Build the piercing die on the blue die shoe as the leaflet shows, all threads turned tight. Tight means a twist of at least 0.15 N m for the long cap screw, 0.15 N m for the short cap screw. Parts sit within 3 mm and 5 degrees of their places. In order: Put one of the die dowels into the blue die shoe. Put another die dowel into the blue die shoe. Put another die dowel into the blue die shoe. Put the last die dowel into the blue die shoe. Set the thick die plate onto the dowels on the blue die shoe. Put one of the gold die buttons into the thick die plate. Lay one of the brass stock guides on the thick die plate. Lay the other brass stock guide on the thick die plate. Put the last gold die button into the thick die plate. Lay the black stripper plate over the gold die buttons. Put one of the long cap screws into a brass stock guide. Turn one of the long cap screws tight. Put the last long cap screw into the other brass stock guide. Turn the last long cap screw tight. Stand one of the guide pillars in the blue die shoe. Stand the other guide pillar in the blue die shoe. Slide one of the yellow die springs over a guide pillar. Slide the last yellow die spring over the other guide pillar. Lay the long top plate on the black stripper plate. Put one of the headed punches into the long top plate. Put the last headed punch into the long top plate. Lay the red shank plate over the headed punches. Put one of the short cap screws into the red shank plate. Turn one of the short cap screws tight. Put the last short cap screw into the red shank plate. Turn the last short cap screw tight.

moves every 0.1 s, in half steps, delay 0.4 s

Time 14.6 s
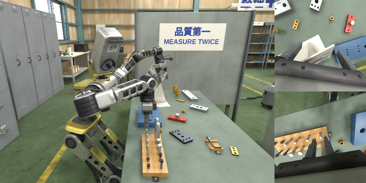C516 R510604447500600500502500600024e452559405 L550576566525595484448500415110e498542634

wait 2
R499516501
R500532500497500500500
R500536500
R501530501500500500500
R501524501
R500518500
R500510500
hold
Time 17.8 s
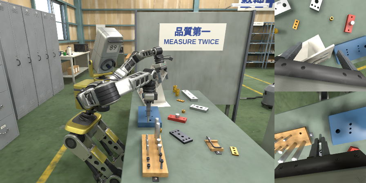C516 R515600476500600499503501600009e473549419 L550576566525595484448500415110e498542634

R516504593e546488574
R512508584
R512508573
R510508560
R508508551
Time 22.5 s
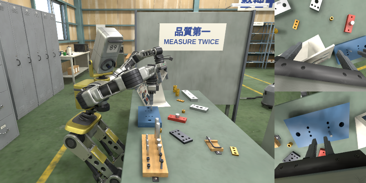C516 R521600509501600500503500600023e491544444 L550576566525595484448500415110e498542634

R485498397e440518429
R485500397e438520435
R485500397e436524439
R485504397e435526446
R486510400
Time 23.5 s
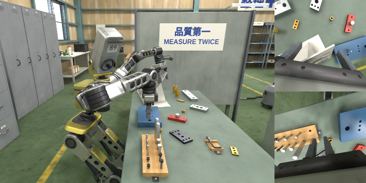C516 R513598454501600500502500600023e458555408 L550576566525595484448500415110e498542634

R494514456
R497510468
R499506483
R500502494
hold
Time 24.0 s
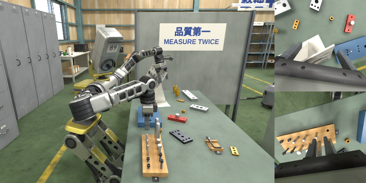C516 R510603437501600500503500600023e447562403 L550576566525595484448500415110e498542634

hold
R501516501501500501500
R501530501e500502500
R501534501
R501528501
R501524501
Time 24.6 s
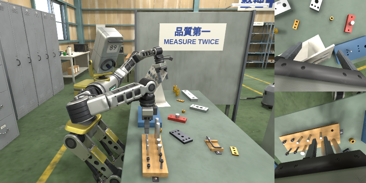C516 R510604434501600500503500600023e446564402 L550576566525595484448500415110e498542634

R501518501
hold
R500502500
R500500500500500500478
hold
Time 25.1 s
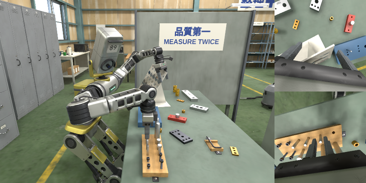C516 R510612435500600500503500600023e446565402 L550576566525595484448500415110e498542634

hold
hold
hold
hold
R500492500
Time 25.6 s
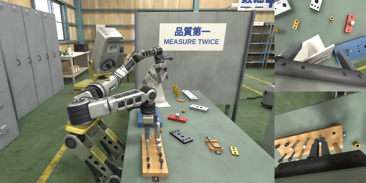C516 R510613435500600500503500600009e446565402 L550576566525595484448500415110e498542634

R500482500
R500470500
R500464506
R501470525
R502478548
R503480565
R502478578e541468521
R504480588e548464528
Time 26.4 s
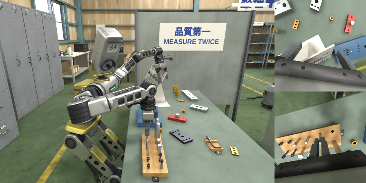C516 R510606436500600500503500600009e448563403 L550576566525595484448500415110e498542634

R504484596e557468533
R505488599e560468538
R503492600e560468544
R503496600e560472550
R503500600e561474558
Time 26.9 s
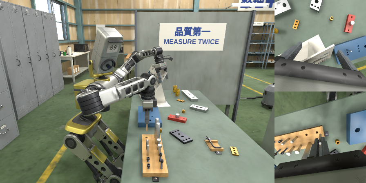C516 R511601456500600500503500600009e460555409 L550576566525595484448500415110e498542634

R503500600e559476562
R505500599e557476568
R503504598e553480573
R503506595e547486573
R504508585e541490570
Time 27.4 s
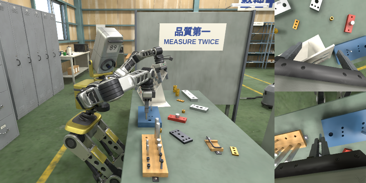C516 R512600484500600500503500600009e478547424 L550576566525595484448500415110e498542634

R503508576e534494564
R503508562e527498554
R502508551e519500544
R502506542e513498536
R502506534
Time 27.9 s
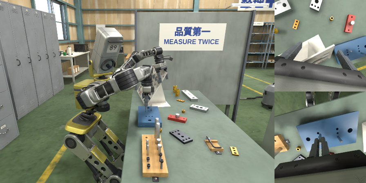C516 R514601510500600500503500600009e490543444 L550576566525595484448500415110e498542634

R501504525
R499504518
hold
R500500503
hold
